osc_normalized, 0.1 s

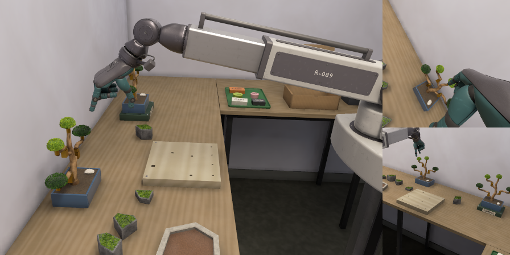R 787 -136 277, 1 -18 -98, 98 19 -3, 60, tips 15 -6 122, 15 100 120, 6 36 87, -8 31 78, -18 32 70. Base. Camera 687 753 622, -13 -90 -42, -99 13 3

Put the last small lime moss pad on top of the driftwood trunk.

done
